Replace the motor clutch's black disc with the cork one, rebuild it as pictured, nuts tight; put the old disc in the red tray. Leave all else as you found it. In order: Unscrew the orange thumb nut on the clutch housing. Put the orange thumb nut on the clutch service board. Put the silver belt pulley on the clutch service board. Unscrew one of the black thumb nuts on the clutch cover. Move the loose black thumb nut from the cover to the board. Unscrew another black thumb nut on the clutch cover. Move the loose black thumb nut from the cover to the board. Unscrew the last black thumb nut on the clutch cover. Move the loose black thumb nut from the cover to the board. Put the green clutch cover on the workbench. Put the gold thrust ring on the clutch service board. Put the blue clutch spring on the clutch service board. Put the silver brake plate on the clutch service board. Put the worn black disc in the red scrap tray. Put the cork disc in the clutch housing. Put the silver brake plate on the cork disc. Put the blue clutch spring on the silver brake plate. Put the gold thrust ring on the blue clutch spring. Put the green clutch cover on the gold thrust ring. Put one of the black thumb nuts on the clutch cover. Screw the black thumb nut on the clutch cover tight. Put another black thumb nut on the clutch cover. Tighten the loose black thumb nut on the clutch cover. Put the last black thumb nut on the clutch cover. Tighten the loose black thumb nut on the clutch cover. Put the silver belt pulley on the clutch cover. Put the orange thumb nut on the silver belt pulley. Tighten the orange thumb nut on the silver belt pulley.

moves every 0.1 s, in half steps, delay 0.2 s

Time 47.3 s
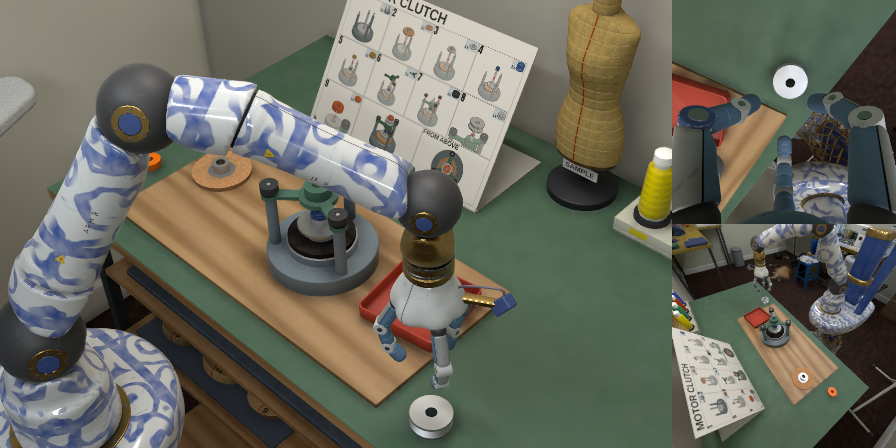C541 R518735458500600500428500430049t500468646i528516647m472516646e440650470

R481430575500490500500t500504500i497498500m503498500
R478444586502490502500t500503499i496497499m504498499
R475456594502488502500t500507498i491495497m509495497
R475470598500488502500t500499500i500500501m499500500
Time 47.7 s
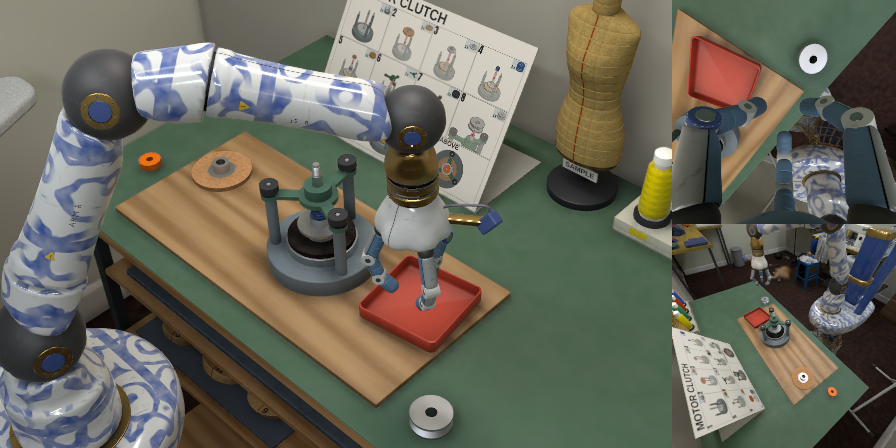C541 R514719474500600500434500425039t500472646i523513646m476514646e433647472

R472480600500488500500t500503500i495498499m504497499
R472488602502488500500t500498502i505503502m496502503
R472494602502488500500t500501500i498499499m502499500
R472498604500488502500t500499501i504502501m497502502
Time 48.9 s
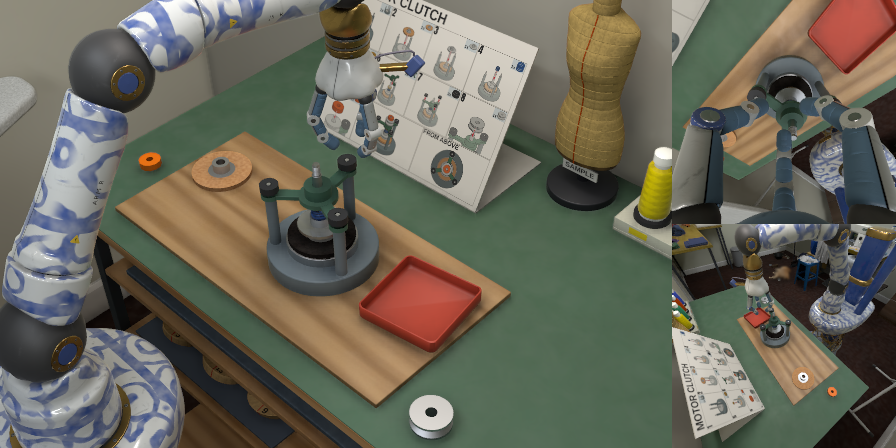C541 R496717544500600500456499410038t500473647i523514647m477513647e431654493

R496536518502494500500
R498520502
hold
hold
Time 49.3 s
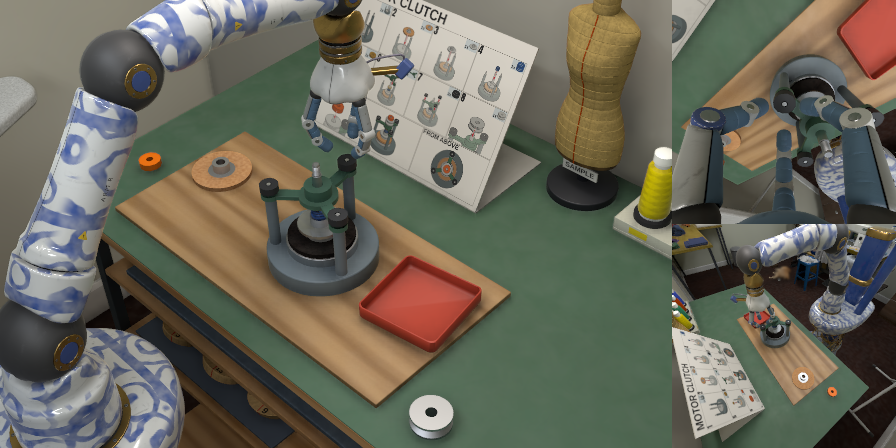C541 R495723548500600500459500409038t500473647i524514647m477513647e432656497

hold
R502510500500512500500
R502518498500522500500
R502524498500522500500
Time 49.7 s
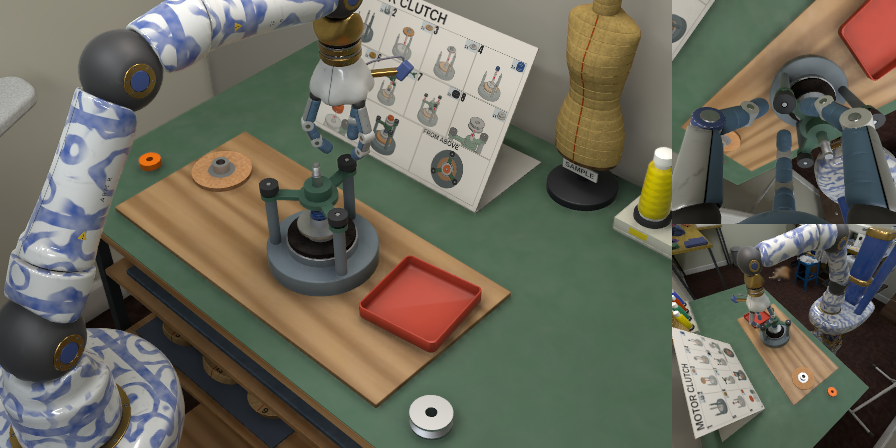C541 R495725548500600500454500411038t500473647i523514647m477513647e432656497

R500528498500518500500
R500524500500512500500
R500516500
R500508500
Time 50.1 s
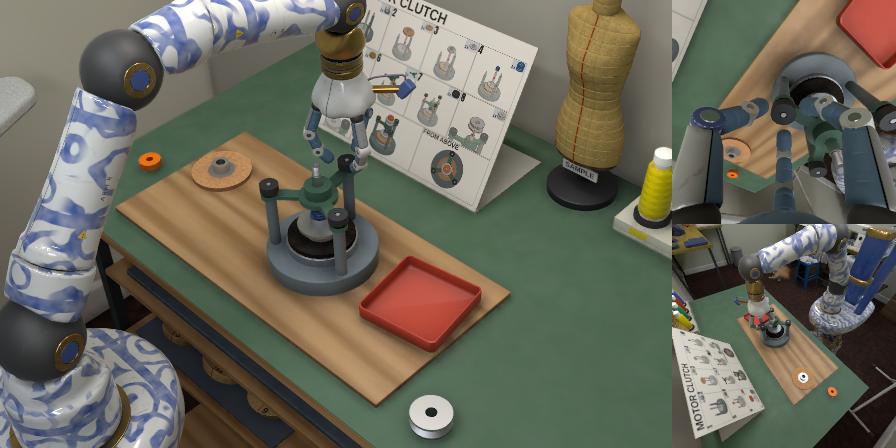C541 R495729547500600500444500417038t500473647i523514647m477513647e431657498

R500502500
hold
Rt500505500i496497500m505497500
hold
Rt500505500i495497500m505497500
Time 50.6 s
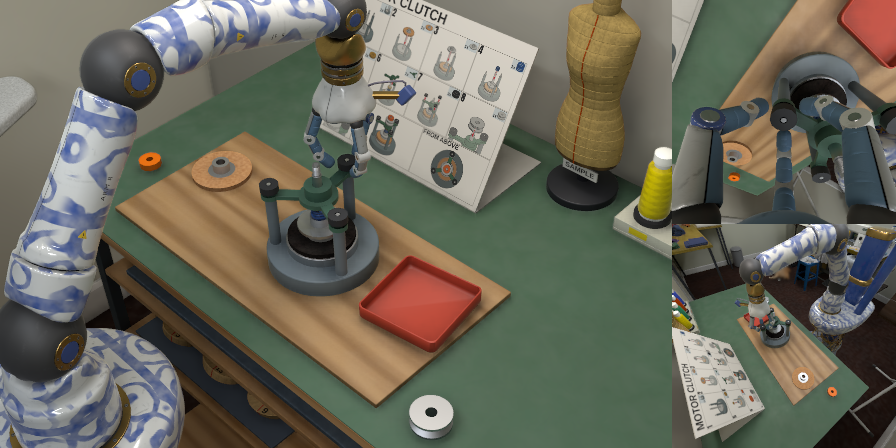C541 R495731547500600500444500417038t500473647i523514647m477513647e431657498

Rt500505500i495497500m505497500
R500500500t500502500i495498500m501500500
Rt500501500i499500500m502499499
Rt500505498i493496497m508495496
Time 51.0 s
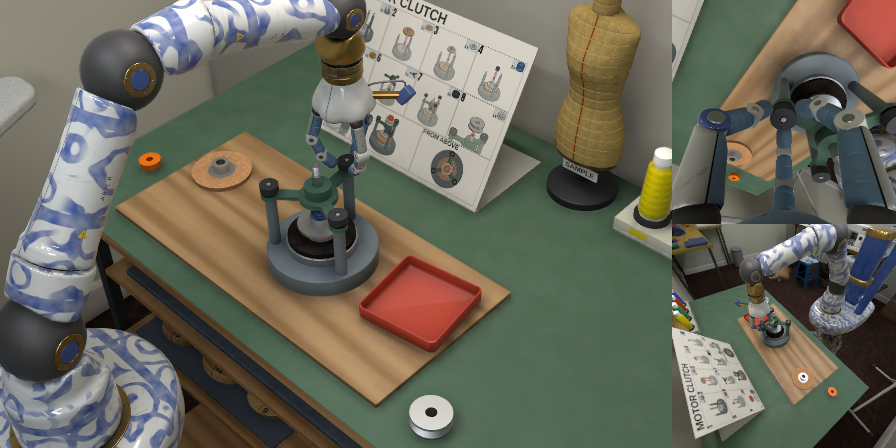C541 R495731547500600500444500417027t500479647i518510647m481511648e431657498

Rt500510496i489493494m513492494
Ri488493493m513492493
Rt500509496i488494494
Rm512492494
Rt500509496
hold
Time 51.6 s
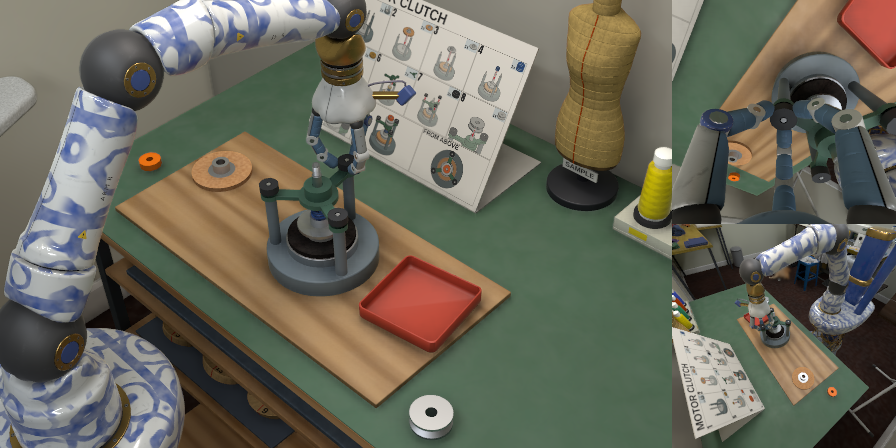C541 R495731547500600500444500417024t500480647i517509646m482510647e431657498

R500498500500476500500
R500498500500432500500
R500498500500402500500
R500498500500394498500t500510496i489492494m515493493
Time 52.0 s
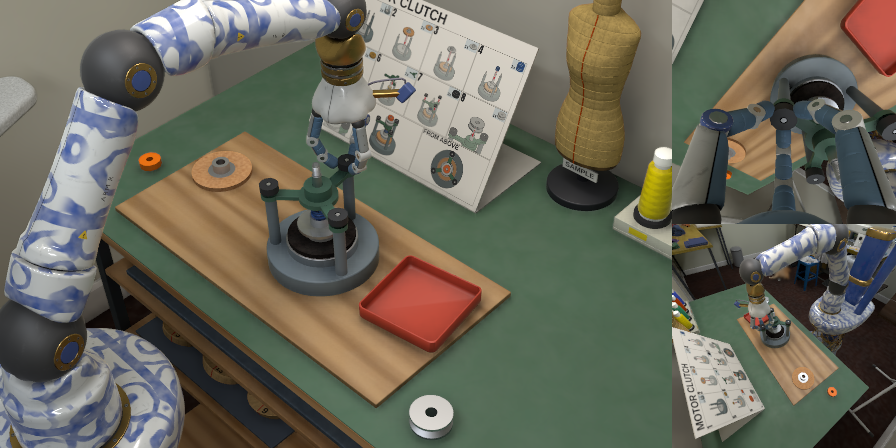C541 R495731547499600500466500406024t500480646i516510646m482509647e432657497

R500498500500394500500t500511495i487491493m516492492
R500498500500392500500t500513494i486490492m518491491
R500500500502392500500
R498498498502394500500i486490492
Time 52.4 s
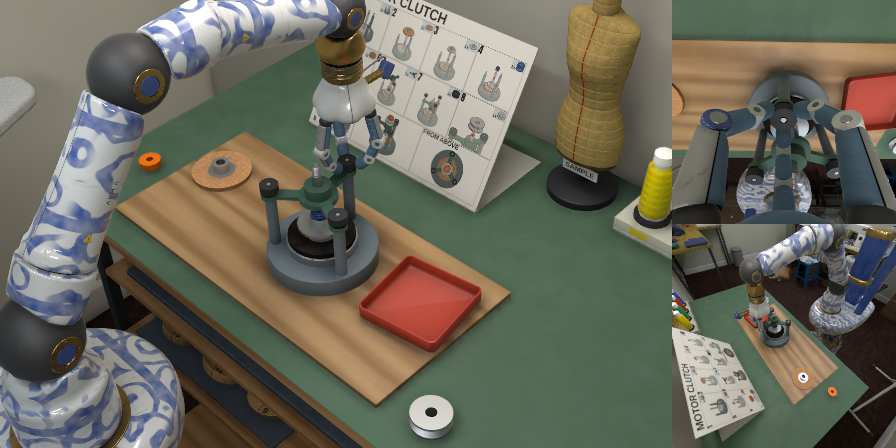C541 R495731547500600499545500411024t500480646i516510646m482510647e435656494

R500498498500394500500
R500498498500394500500
R500498500500394500500
R500498500500392500500
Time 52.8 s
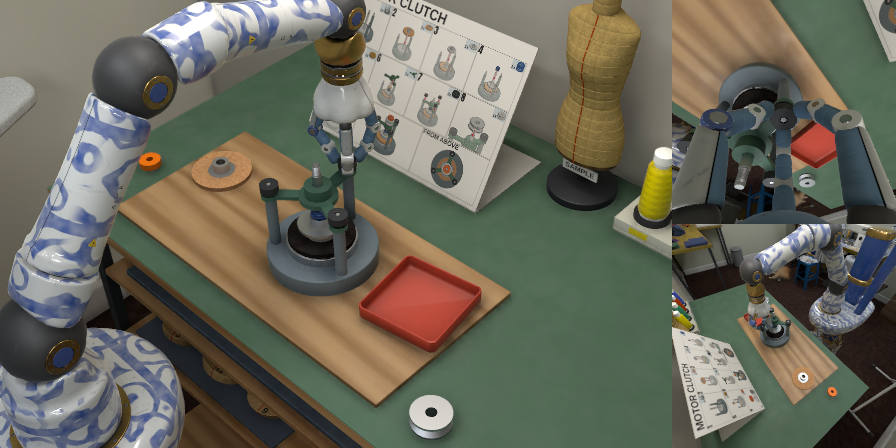C541 R495731547500600500596500472024t500480646i517510646m483509646e437656492

R500498498500392500500
R500498498500394500500
R500498498500394500500
R500498500500392500500
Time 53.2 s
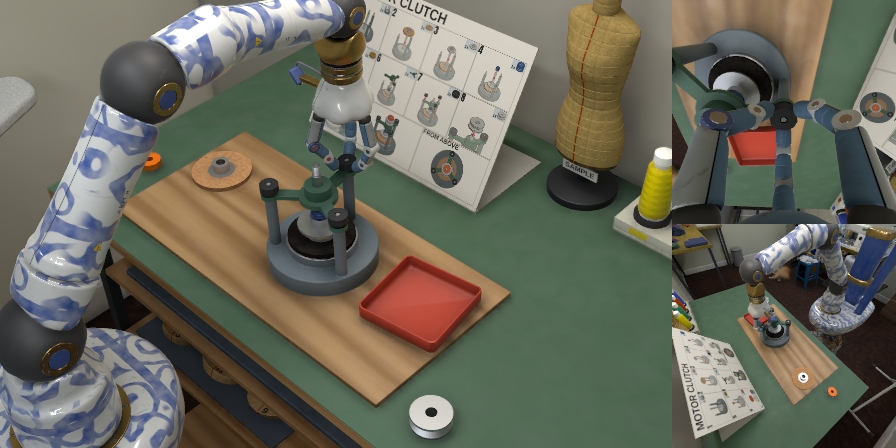C541 R495731547500600500586500552024t500480646i517510646m483510646e440656489

R500498500500392500500
R500498498502394500500e518504482
R500498498502394500500
R500498498500394500500
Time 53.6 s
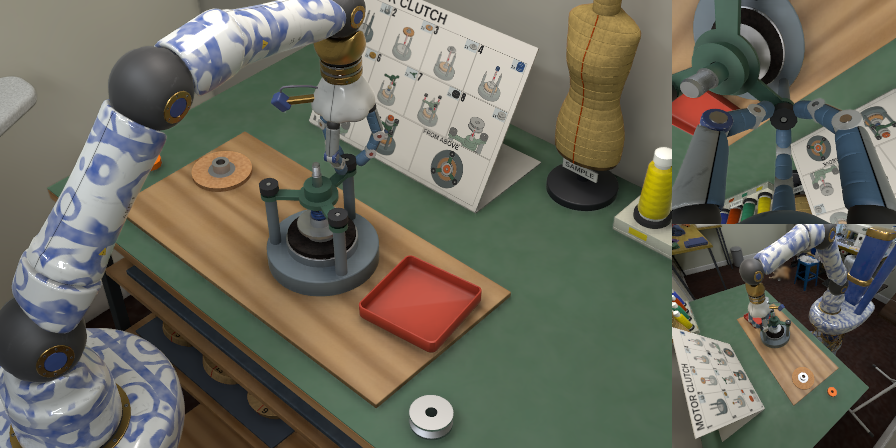C541 R495731547500600500520500598024t500480646i517510646m483510646e443657486

R500498500500392500500
R500498500500392500500
R500498500500394500500
R500498500500394500500
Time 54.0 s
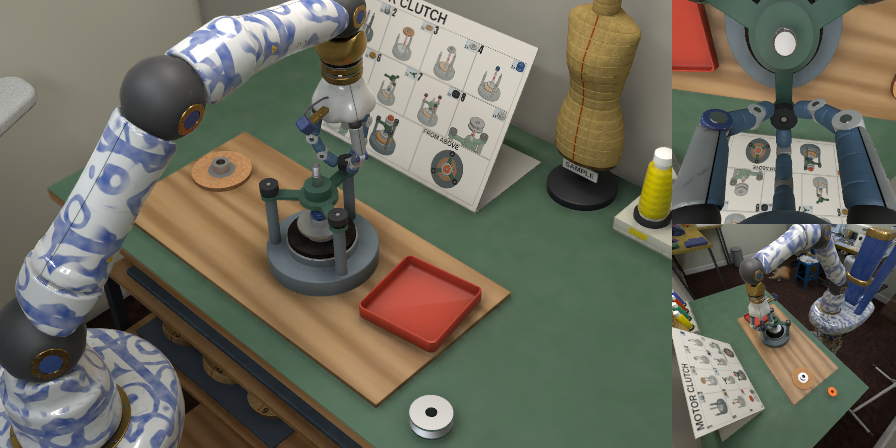C541 R495731547500600500442500581024t500480646i517510646m483510647e446658483

R500498500500392498500
R500498500502392498500
R500498500502394500500t500506497i492494496m509496496
R500498500500394500500t500499500i499500500m500499500
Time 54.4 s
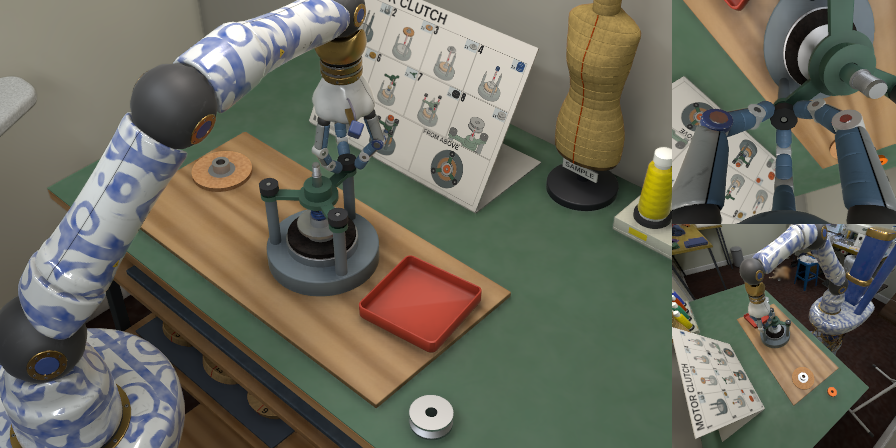C541 R495731547500600500401500513024t500480646i517510646m483510647e449659481

R500498500500420500500i501500500m499500500
R500500500500464500500t500499500i501501500m499501500
R500500500500518500500t500498500i502500500m499502500
R500500500500570500500t500497500i502501500m498502500
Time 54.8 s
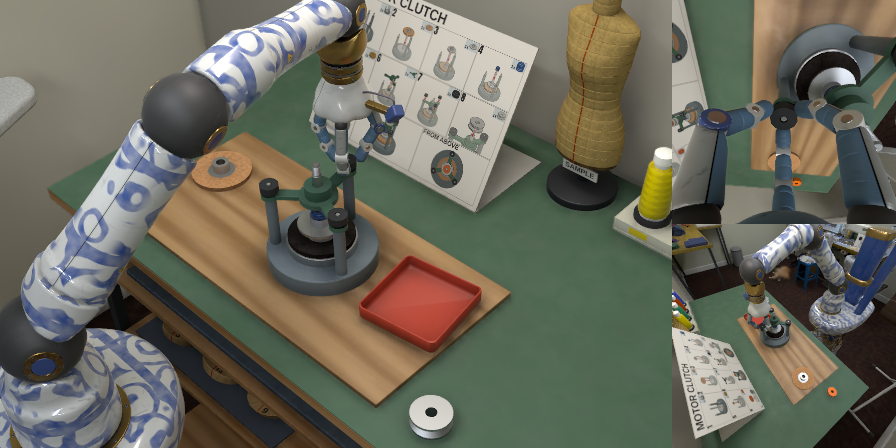C541 R495730547500600500410500457027t500478646i518511647m481510647e452661479

R500500500500598500500t500495500i505502500m495503500e489492507
R500500500500606500500i504502500m496502500
R500500498500606500500
R498498500500606502500
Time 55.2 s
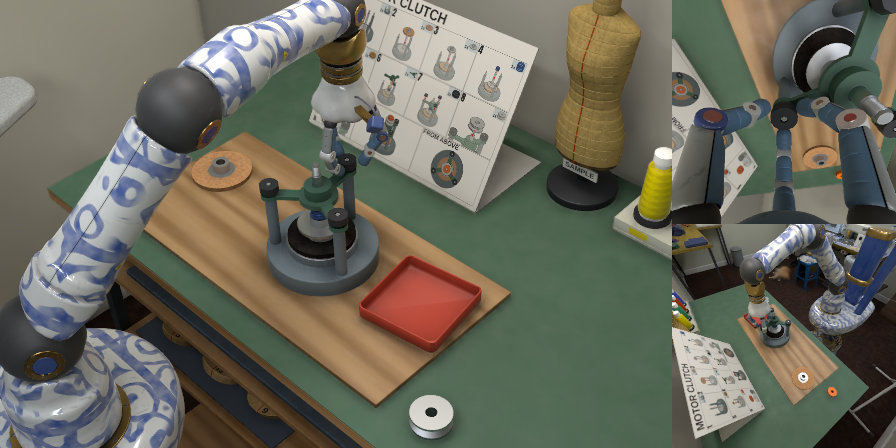C541 R495731547500600500405500531037t500473646i523513647m477513647e449659481

R500498500500606502500
R502500500498606500500
R500500500498606500500
R498500500500606500500
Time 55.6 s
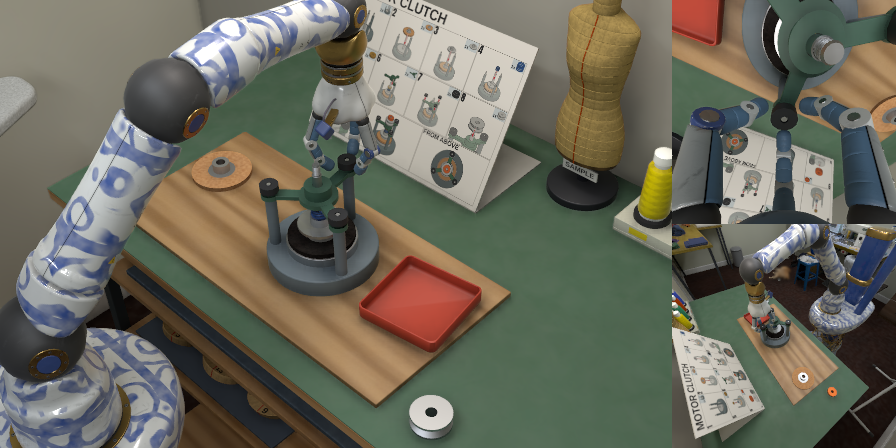C541 R495730547500600500458500591038t500473646i524513647m476514647e446657484

R500500500500608500500
R500500500500608500500
R500498500500606500500
R500498500500606500500
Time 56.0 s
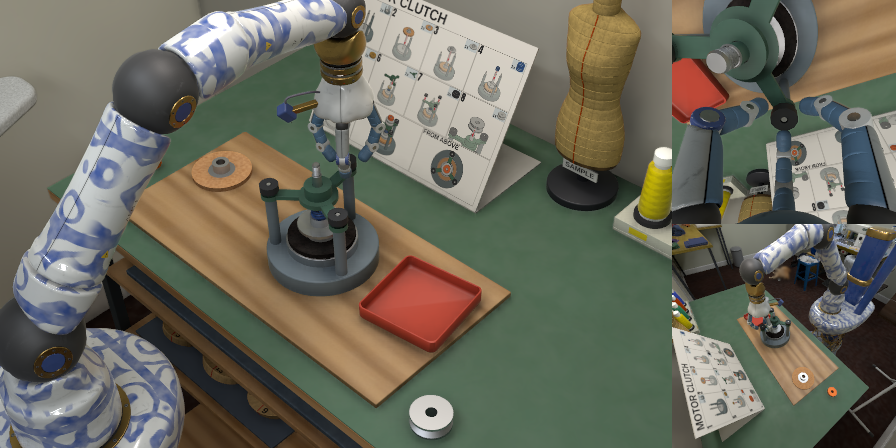C541 R495731547500600500529500596038t500473646i524513647m476514647e442656487

R500500500500606500500
R500500500500606500500
R500500500500606500500
R500500500500606500500
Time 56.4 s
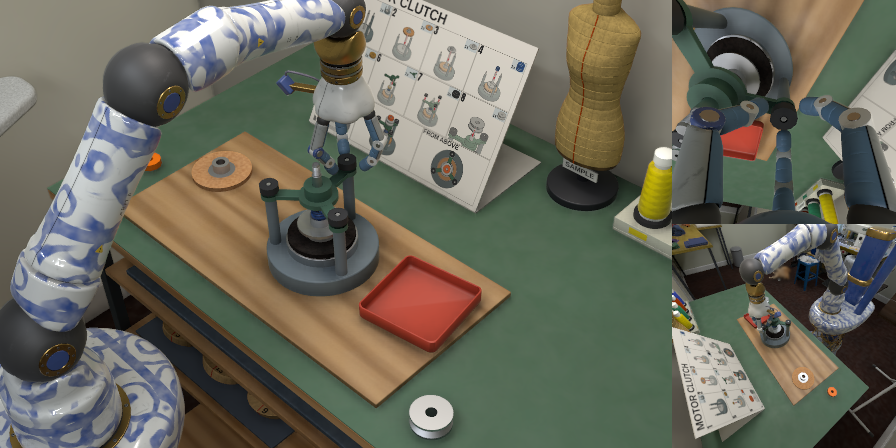C541 R495730547500600500589500545038t500473646i524513647m476514647e439656489

R500500500500606500500
R500500498500606500500
R500500498500606500500
R500498500500606500500e493500505
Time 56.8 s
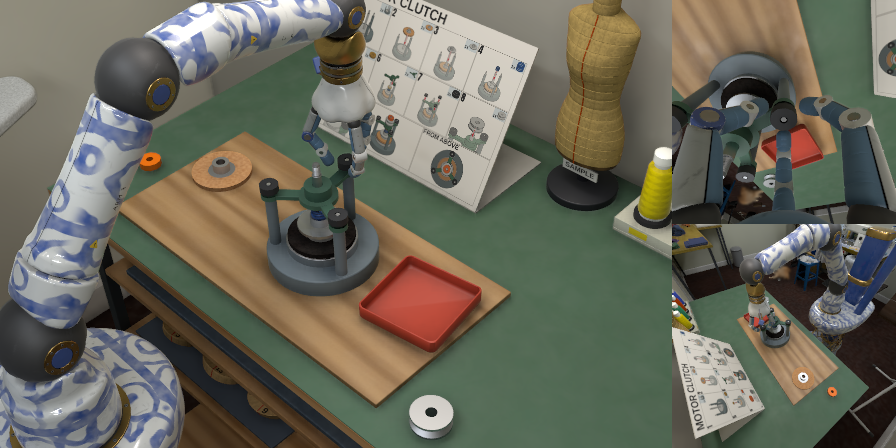C541 R495731547500600500594500465038t500473646i524513647m476514647e436656492

R500500500500608500500
R500500498500608500500
R498500502500606500500
R500500500500606500500
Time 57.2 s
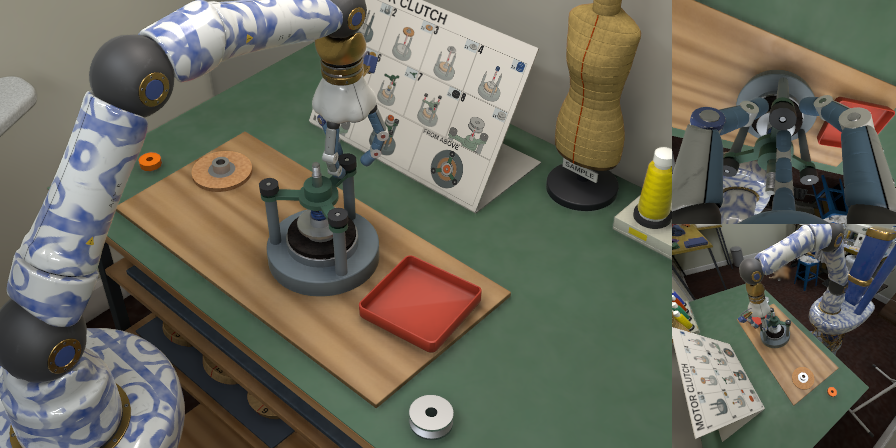C541 R495730547500600500538500408038t500473646i524513647m476514647e434656494

R500500500500606500500t500505500i495497499m506497499
R500498500500606500500
R500498500500582500500t500505500i495498500
R500500500500538500500t500505500i496498500m504498500
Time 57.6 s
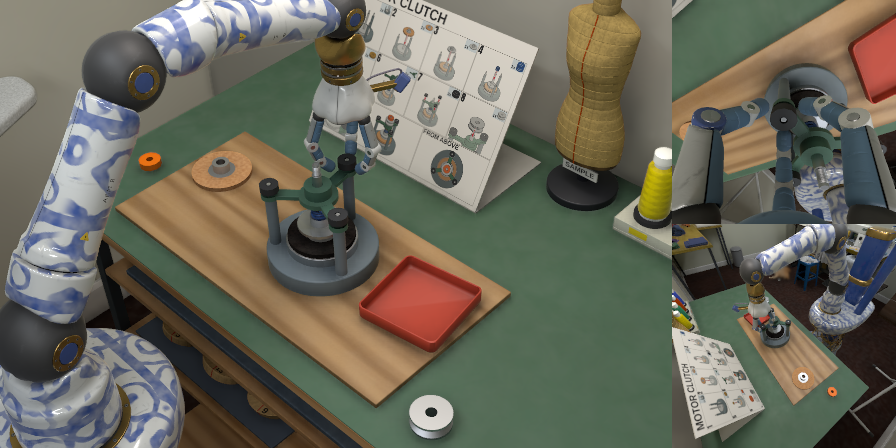C541 R495730547500600500459500409031t500476646i521511646m480512647e432656497

Rt500505500i496498500m501499500
Rt500499500i496498500m499500500
Rt500504498i494497497m506496497
Rt500509496i489494494m512493494
Rt500510496i489494494m512493494
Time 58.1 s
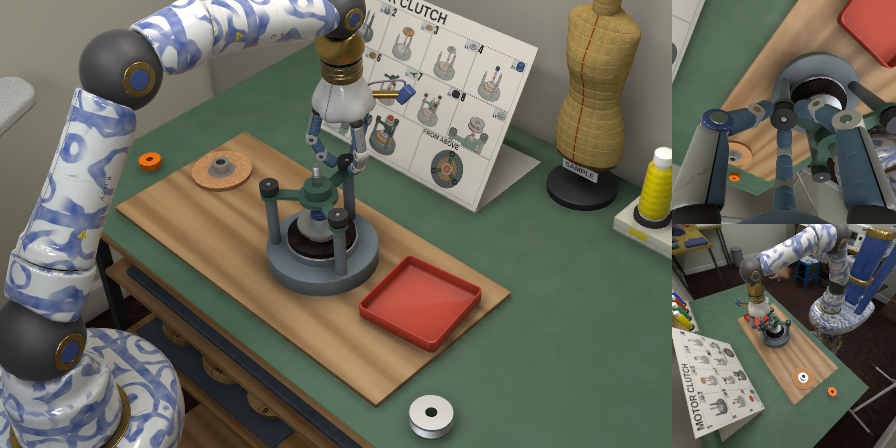C541 R495730547500600500444500417025t500479647i517510647m482511646e431657498

R500498500500476500500t500508496i490494495m510494495
R500498500500432500500t500507497i491495496m509494496
R500498500500402500500
R500498500500394500500t500508497i491494495m510494495
R500498500500394500500t500509497i490493495m512494495
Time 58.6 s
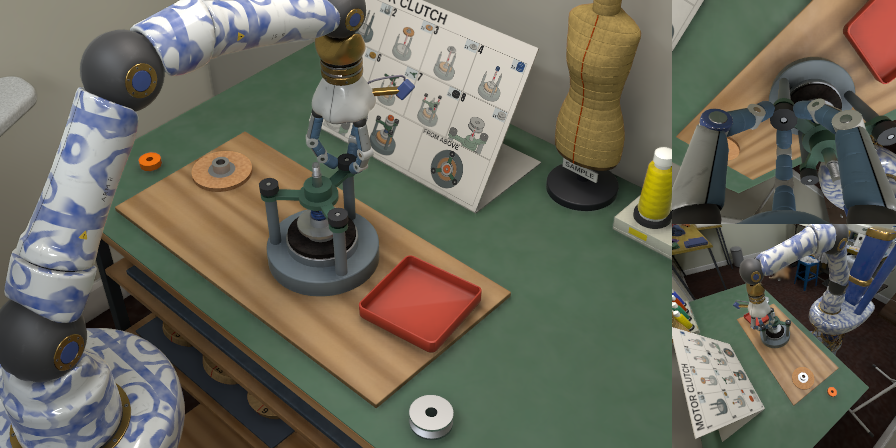C541 R495731547500600500475500403024t500480646i517510646m482510646e433656496

R500498500500392500500t500510496i489492494m513493494
R500498500502392500500
R500498498502394500500i489493494m512493494
R500498498500394500500t500509496
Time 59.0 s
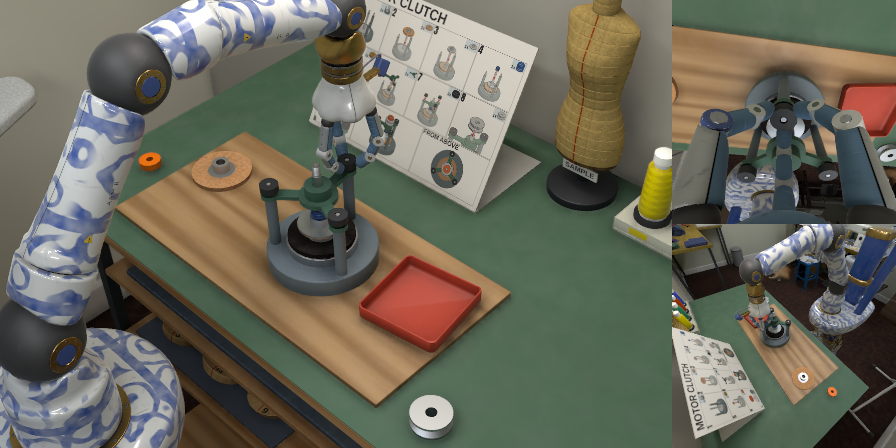C541 R495730547500600500554500416024t500480646i517510646m482510646e435656494

R500500500500392500500
R500498498500392500500
R500498498500394500500
R500498500500394500500
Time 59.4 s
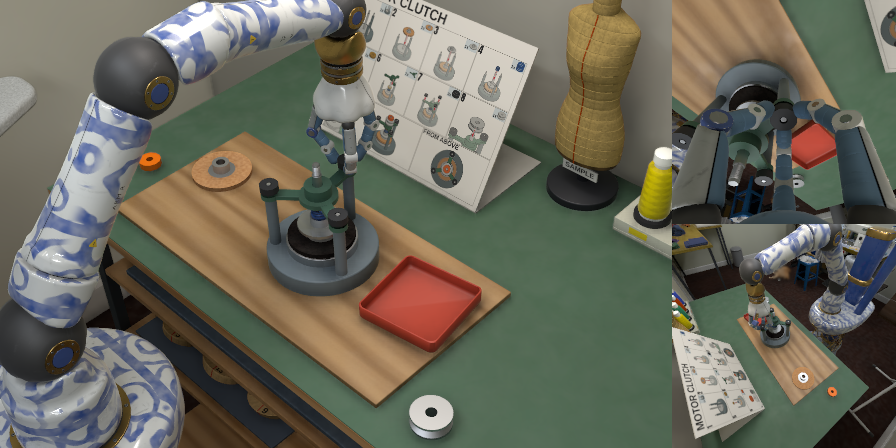C541 R495730547500600500599500483024t500480646i517510646m483510646e438656491

R500498498500392500500
R500498498500394500500
R500498498500394500500
R500498500502392500500
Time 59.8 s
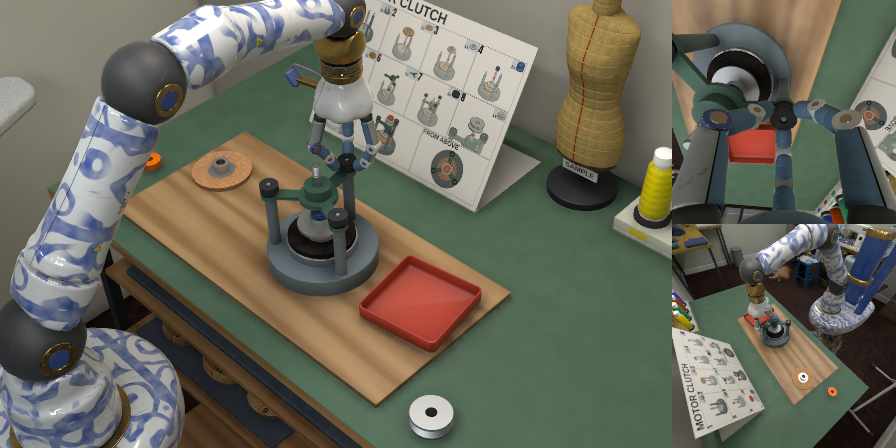C541 R495730547500600500580500560024t500480646i517510646m483510646e440656489

R500498500502394500500e520504482
R500498498500394500500
R500498498500394500500
R500498500500392500500
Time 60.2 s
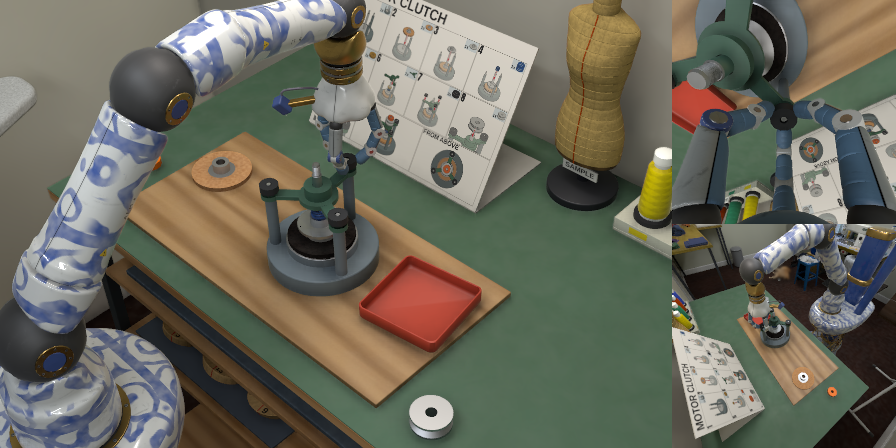C541 R495730547500600500511500599024t500480646i517510646m483510646e444657485

R500498500500392500500
R500498500500394500500
R500498500502394500500
R500498500502392500500
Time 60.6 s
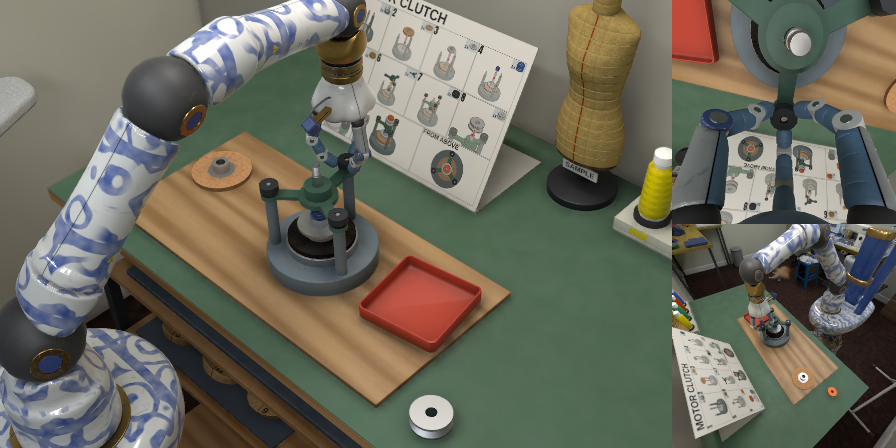C541 R495730547500600500434500575024t500480646i517510646m483510646e447658483

R500498500500392498500
R500498500500394498500t500505498i494496497m506497497
R500498500500394500500t500499500i500499500m501500500
R500498500500420500500i501500500m499500500
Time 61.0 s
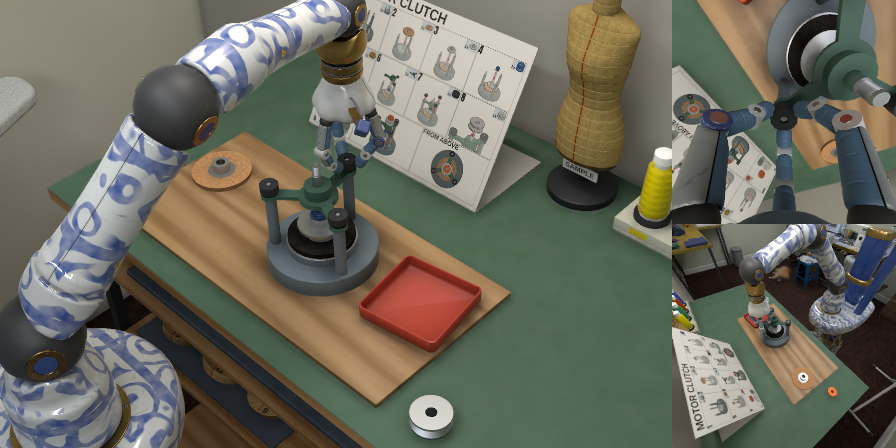C541 R495730547500600500400500503024t500480646i517510646m483510646e450659480

R500500500500464500500t500498500i501501500m499501500
R500500498500518500500t500498500i502501500m498501500
R500500500500568500500t500497500i502501500m498502500
R500498500500598500500t500496500i504502500m496502500
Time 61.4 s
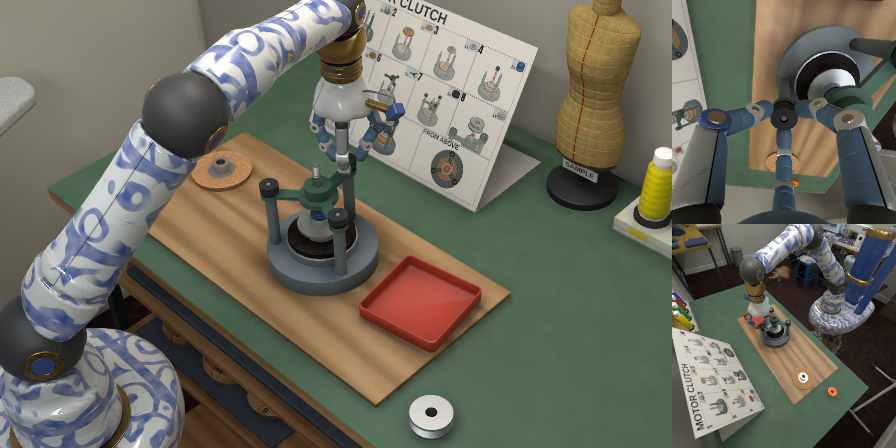C541 R495730547500600500408500460028t500478646i519511647m481511646e452660479

R500500500500606500500
R500500500500606500500t500498500
R500498500500606500500t500499500i502501500
R500500500500606502500t500499500
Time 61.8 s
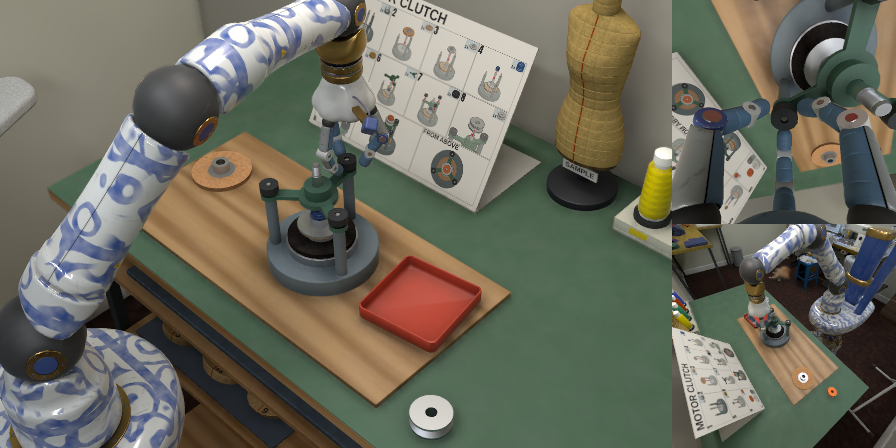C541 R495730547500600500405500531036t500474646i522513647m477513646e448658482

R500500500500608502500e491496507
R500498500500608500500
R500500500500606500500
R498500500500606500500
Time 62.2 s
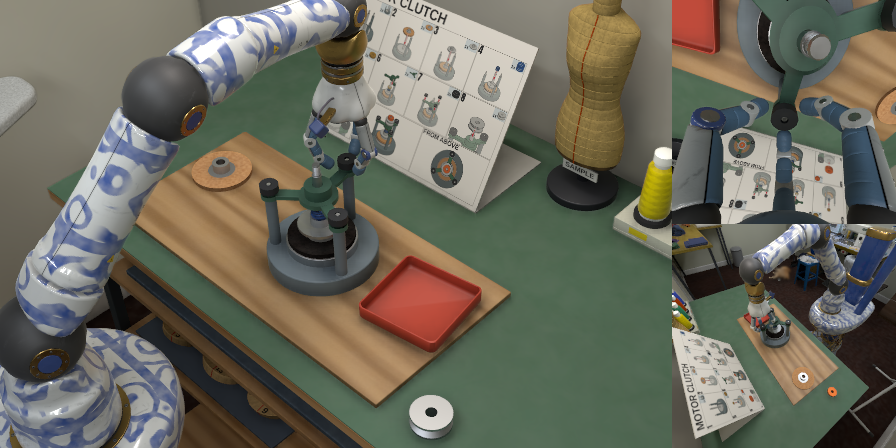C541 R495730547500600500458500591038t500473646i523514647m477513646e445657484

R500500500500606500500
R500500500500606500500
R500500500500606502500
R500498500500606502500
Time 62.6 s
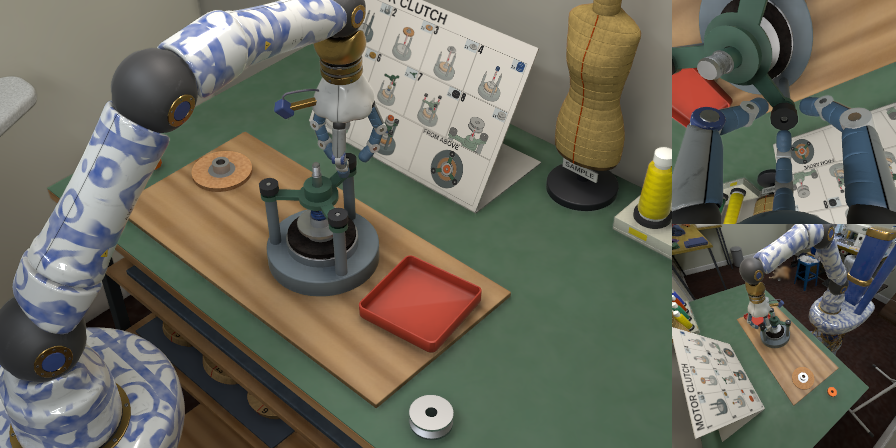C541 R495730547500600500538500593038t500473646i523514647m477513646e442656487

R500498500500606500500
R500500498498606500500
R500500498498606500500
R500500500500606500500
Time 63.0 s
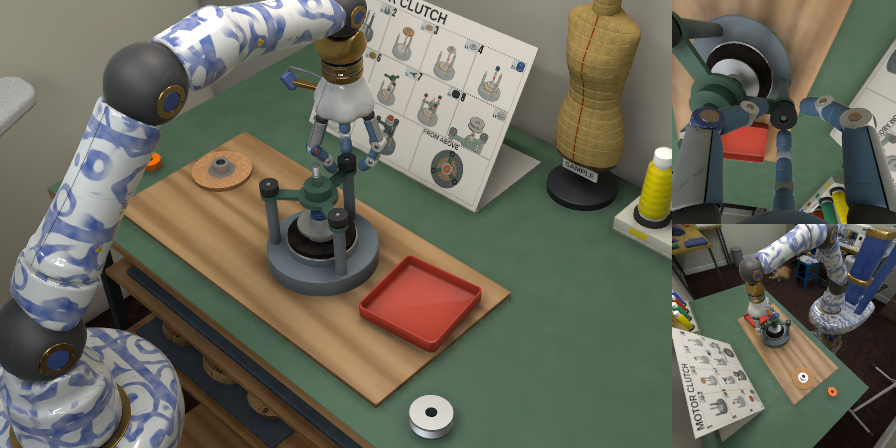C541 R495730547500600500593500536038t500473646i524514647m477513646e439656490

R500500500500606500500
R500500500500606500500
R500500500500608500500
R500498500500608500500
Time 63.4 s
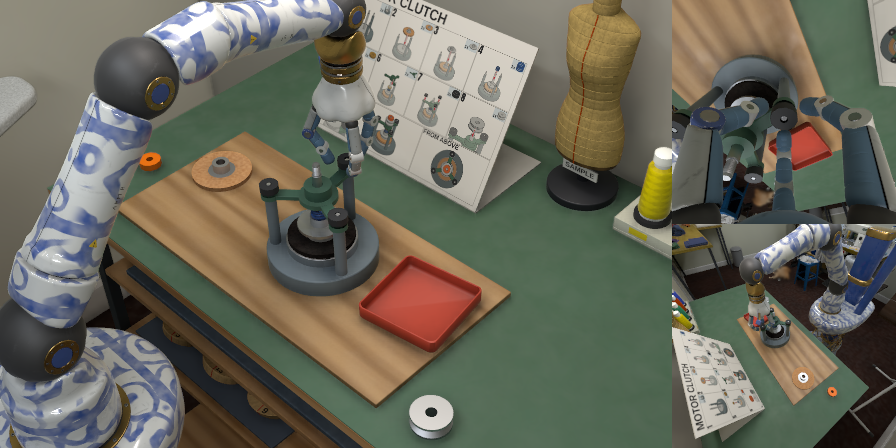C541 R495730547500600500585500447038t500473646i524514647m477513646e436656493

R500500500500606500500
R500500500500606500500
R500500500500606500500e491502507
R500500500500606500500t500505500i496497500m504498500
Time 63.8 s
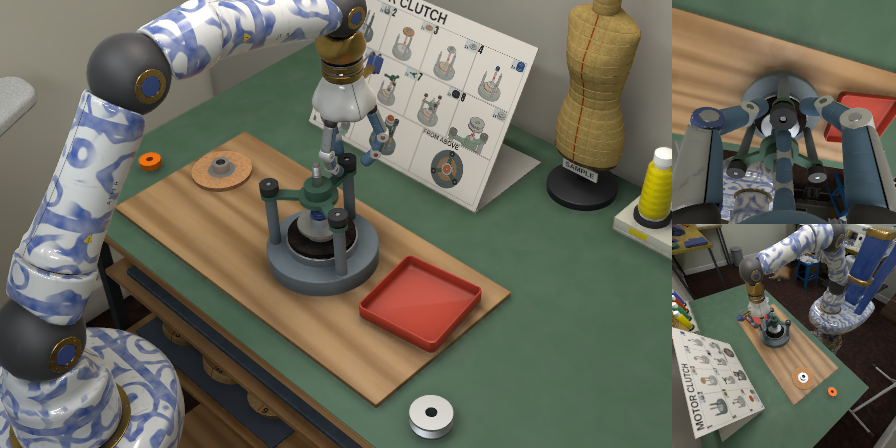C541 R495730547500600500529500404038t500473646i524514647m477513646e433656496

R500498500500606500500
R498498500500582500500t500505500i496497500m504498500
R500500500498538500500t500505500i495498500m504498500
Rt500505500i495498500m504498500
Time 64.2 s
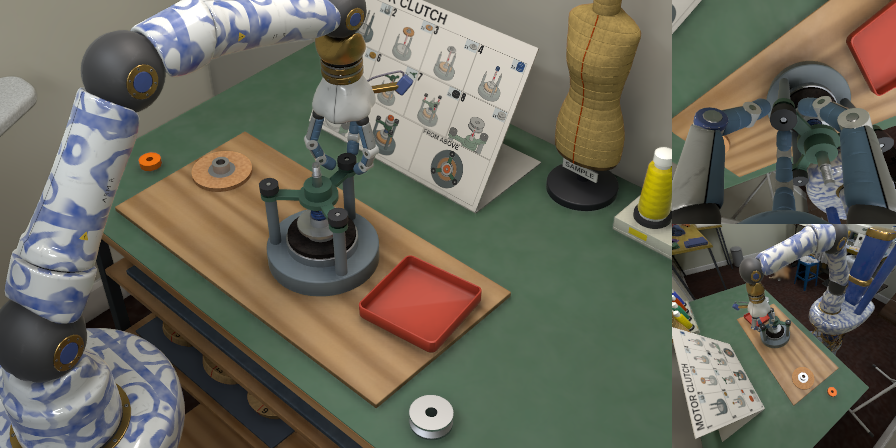C541 R495730547500600500452500412031t500477646i521512647m480512646e431656498

R500500500500500500500t500499500i495498500m504497500
Rt500502499i497498498m503498498
Rt500506497i492495496m507495496
Rt500511495i488493493m512494493
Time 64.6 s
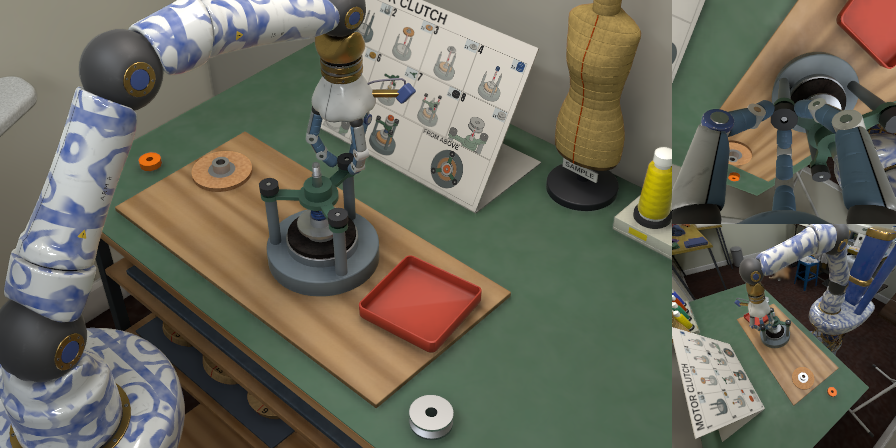C541 R495730547500600500444500417026t500479647i518510647m482511647e431657498

R500500500500476500500t500512495i486492493m514492493
R500498500500432500500t500512495i486492492m514492493
R500498500500402500500
R500498500500394500500
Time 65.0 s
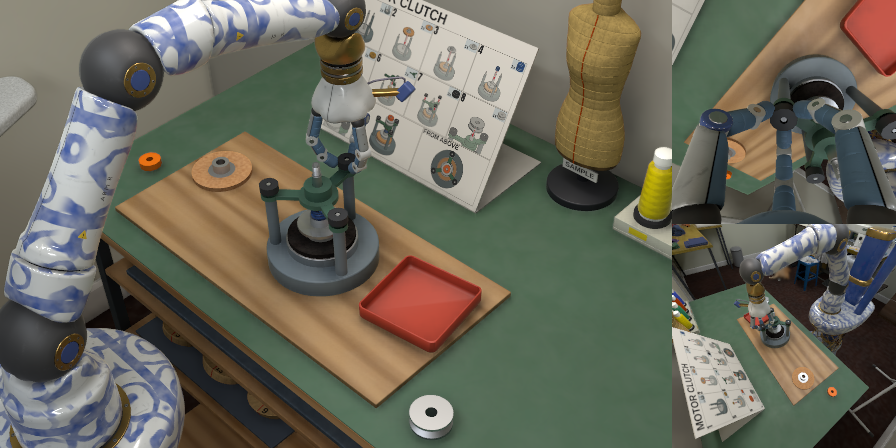C541 R495730547500600500475500403024t500480646i517510646m483510646e432656497

R500498500500394500500i486491493
R500498498502392500500
R500498498502392500500
R500498498500394500500
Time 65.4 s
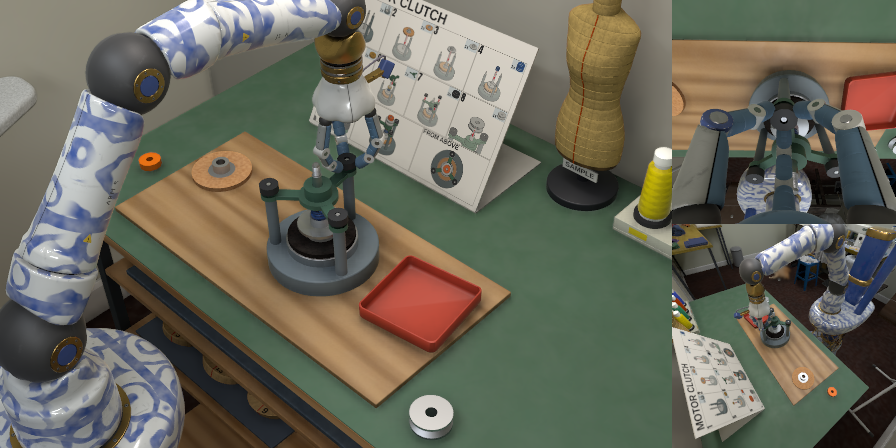C541 R495730547500600500545500411024t500480646i517510646m483510646e434656494

R500498500500394500500
R500498500500392500500
R500498498500392500500
R500498498500394500500
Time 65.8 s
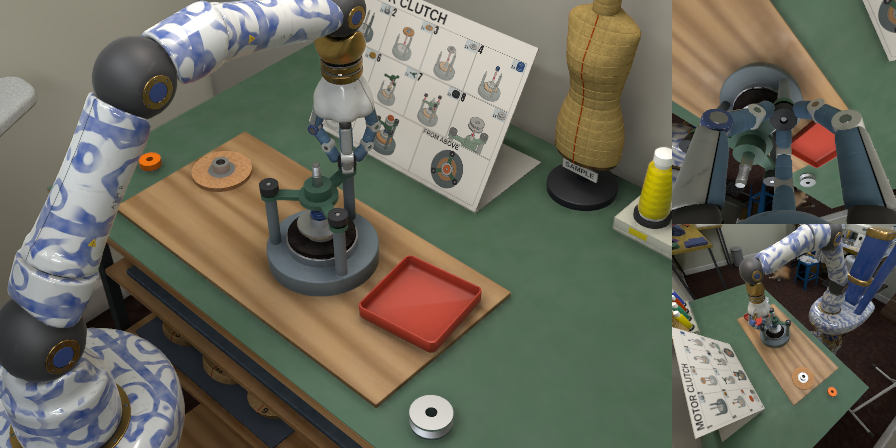C541 R495730547500600500596500472024t500480646i517510646m483510646e437656492

R500498498500394500500
R500498500500394500500
R500498500500392500500
R500498500500392500500
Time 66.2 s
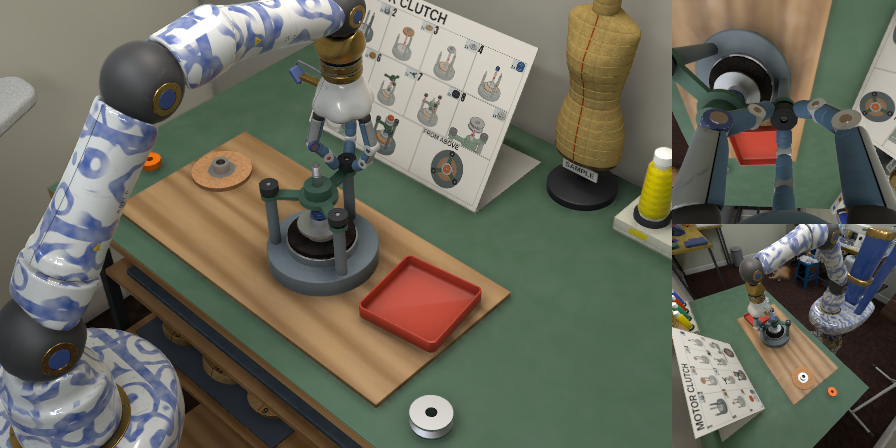C541 R495730547500600500586500551023t500480646i517509646m483510646e439656489

R500498498500394500500e518502482
R500498498502394500500
R500498500502392500500
R500498500500394500500
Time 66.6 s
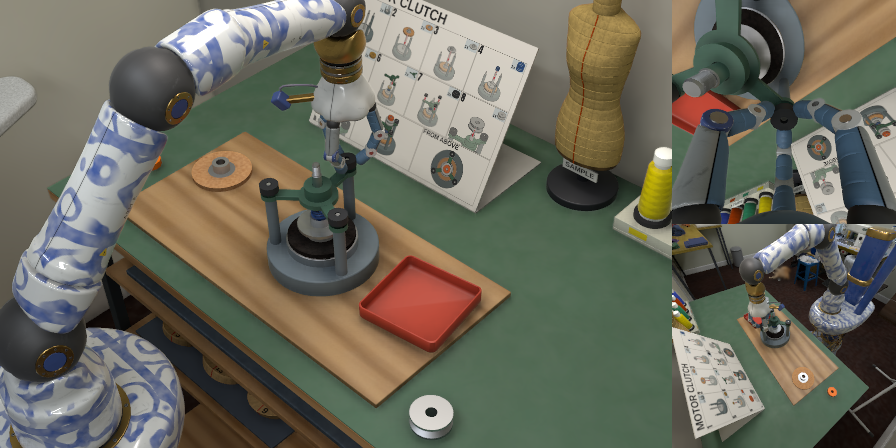C541 R495730547500600500520500598023t500481646i517510647m483510646e443656486

R500498500500394500500
R500498500500392500500
R500498500500392498500
R500498500500394498500
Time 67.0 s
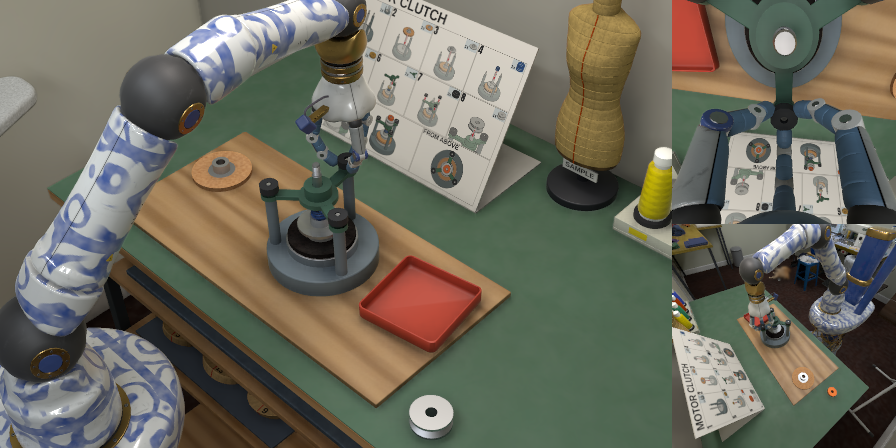C541 R495730547500600500442500581023t500481646i517510647m483510646e446658483

R500498500500394500500
R500498500500392500500i486491492
R500498500502392500500
R500496500502394500500
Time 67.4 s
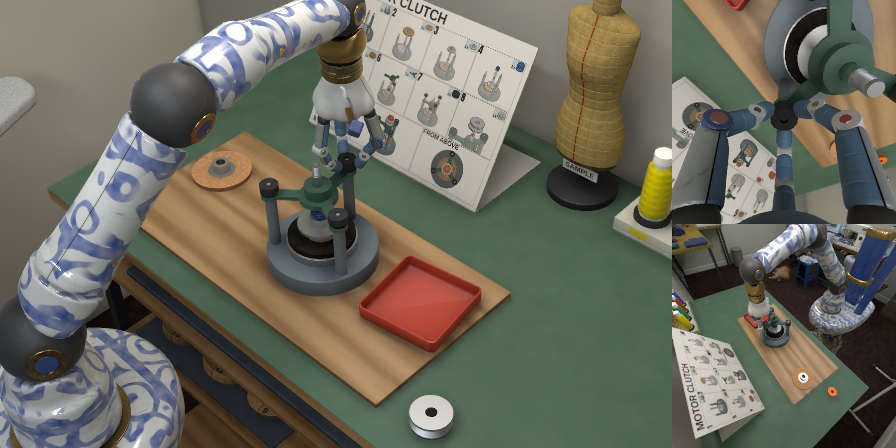C541 R495730547500600500401500513023t500481646i517510646m483510646e449659481

R500496500500418500500
R500494500500462500500
R500492500
hold
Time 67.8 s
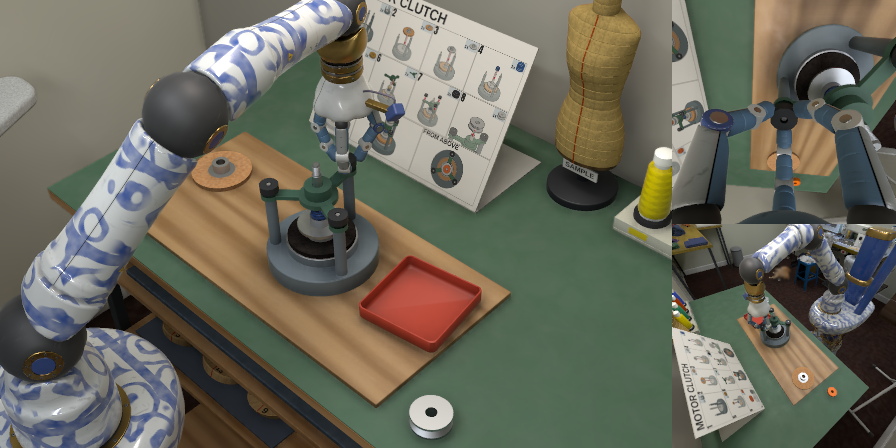C541 R495730547500600500410500457024t500481646i517510646m483510646e452660479

hold
R498496500t500508496i489493494m510493495
Rt500503499i496498498m504498498
R500496500t500499500i501500500m499500500
Rt500499500i501501500m499501500
R500498498500502500500t500498500i501501500m498501500
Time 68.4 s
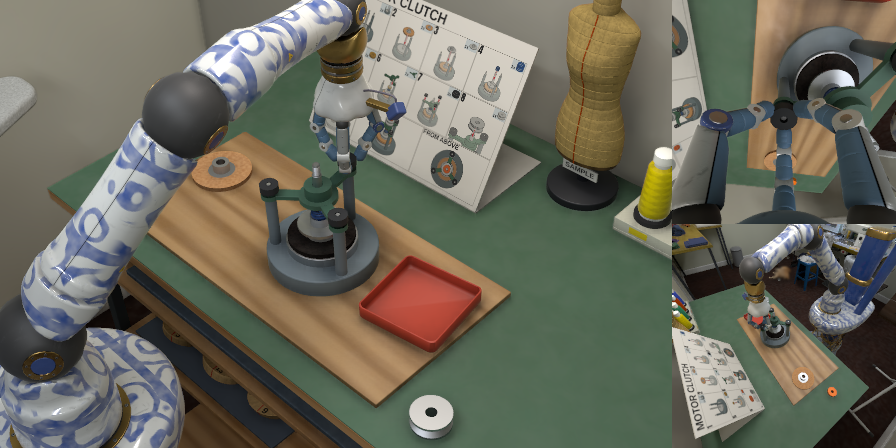C541 R495730547500600500410500457026t500479647i518510647m482511646e452660479

R500500498500510500500t500498500i501501500m498501500
R500500500500548500500t500496500i504502500m496502500
R498500500500586500500t500496500i504502500
R498500500498602500500
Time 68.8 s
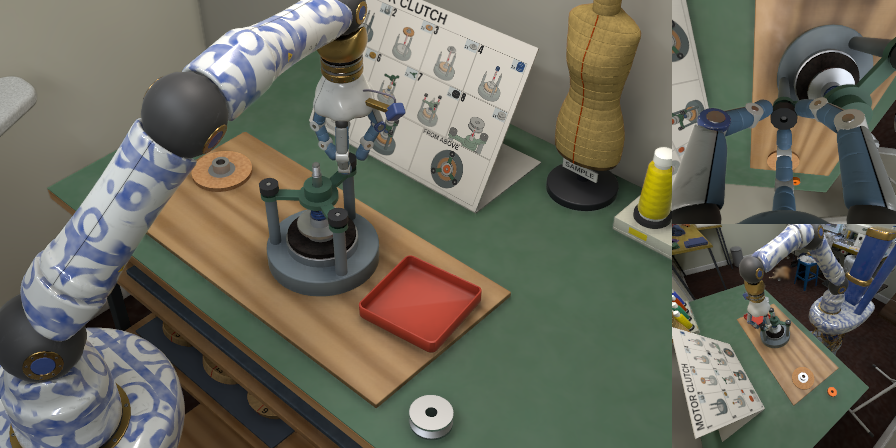C541 R495730547500600500404500472031t500477647i520511647m479512646e451660479

R500500500500606502500t500498500
R500500500500606500500i501501500
R500500500500606500500e489496509
R500500500500606500500
